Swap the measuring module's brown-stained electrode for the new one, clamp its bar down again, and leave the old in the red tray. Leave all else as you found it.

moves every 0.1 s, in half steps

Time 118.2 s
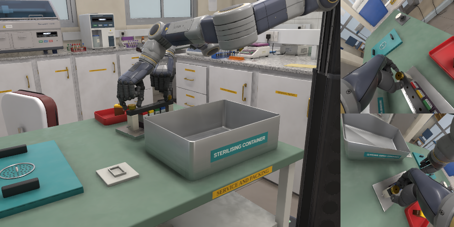C517 R495557505500600500480500402019t515523624i515571625m507544574r490540566l479539559e543519592 L466556477500600500583500555018t515476624i515430625m507457574r490460566l479461559e538498429

hold
hold
hold
hold
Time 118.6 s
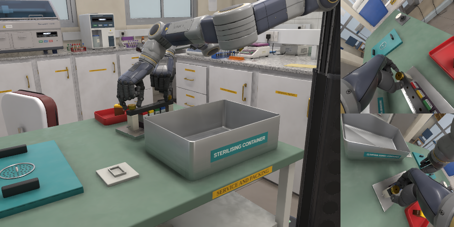C517 R495557505500600500480500402019t515523624i515571625m507544574r490540566l479539559e543519592 L466556477500600500583500555018t515476624i515430625m507457574r490460566l479461559e538498429

hold
R503500501
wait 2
R504496507 L508500504
R504494513 L511500509
R490496522 L508498525
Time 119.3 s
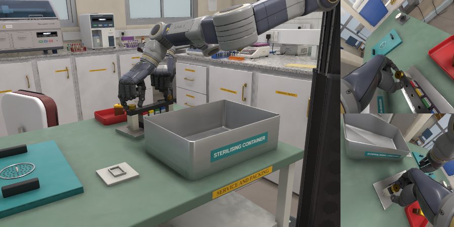C517 R495557506500600500480500402020t515523624i515572626m507544574r490540566l479539559e544519593 L467556478500600500583500555019t515476624i515428626m507457574r490460566l479461559e538498429

R478498528 L505498541
R485498537 L515500539
R504498539i500497500 L531498530i501505499
R528498527 L542498505i501506499e505500490
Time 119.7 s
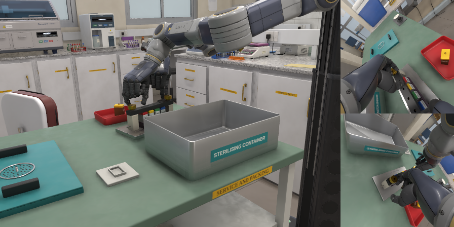C517 R492557514500600500479500402019t515523624i515571626m507544574r490540566l479539559e545520596 L471556485500600500584500555019t515476624i516428626m507457574r490460566l479461559e536499433

R544498511i500499500 L542498480i500507499
R549498490e513508513 L529498461
R545500471 L514500453
R523502461i500504500 L490500457i499497500
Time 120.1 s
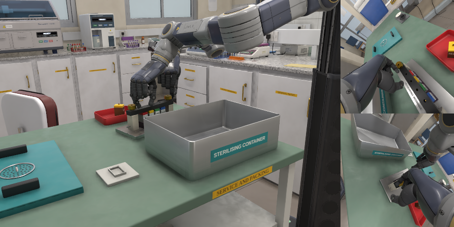C517 R501556512500600500479500402018t515523624i515569625m507544574r490540566l479539559e548522599 L476556478499600500583501555016t515476624i515434625m507457574r490460566l479461559e540500426

R500502460i500503500 L472500473i499497500
R475500476i500501500 L466500499i499497501
R464498493 L469498523i500498501
R459498511 L479496538500500500500e474490538
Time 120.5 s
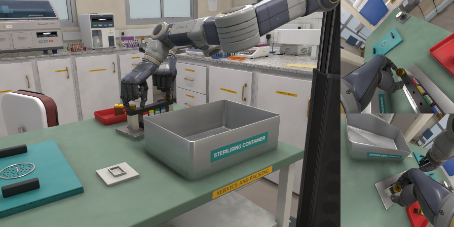C517 R496557506500600500480500402020t515523624i516573626m507544574r490540566l479539559e544520594 L469556477500600500583500556019t515476624i514427626m507457574r490460566l479461559e539499428

R464498524i499498500 L490498547i501501500
R482498535i499496500 L512498542
R507498540 L533498529i501506499
R530498528i500499500 L541498503
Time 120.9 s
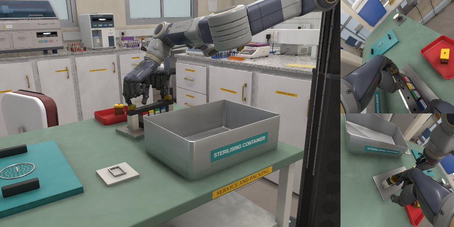C517 R493557514500600500479500402019t515523624i514570626m507544574r490540566l479539559e545520596 L471556485500600500584500555018t515476624i515430625m507457574r490460566l479461559e536499433

R543498509e518510522 L540498481
R547498489 L527498462i499500500
R543500471i501502500 L512500454
R521502462i500504500 L490502457i498496500
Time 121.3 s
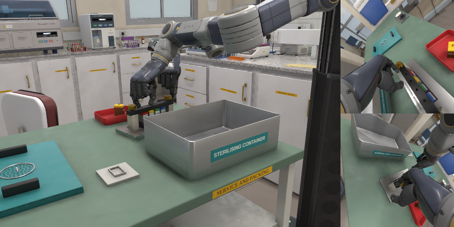C517 R501556512500600500479499402018t515523624i515569625m507544574r490540566l479539559e548522599 L476556478500600500583500555017t515476624i515432625m507457574r490460566l479461559e540500426

R498502461i500503500 L472502471i499495500e500488494
R475500476 L466500499e486488515
R464498493 L469498523i500499500
R459498511 L479498538
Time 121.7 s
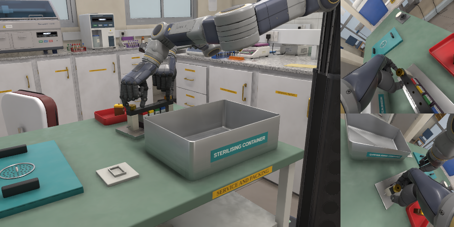C517 R495557506500600500480500402020t515523624i515573626m507544574r490540566l479539559e544520594 L468557477501600500583500556020t515476624i514427625m507457574r490460566l479461559e538498428

R464498524i499498500 L491496545i501503500
R486498534i499496500 L512498542i501505500
R506498538i500497500 L531498530i501507500
R528498527i500499500e517506526 L540496502
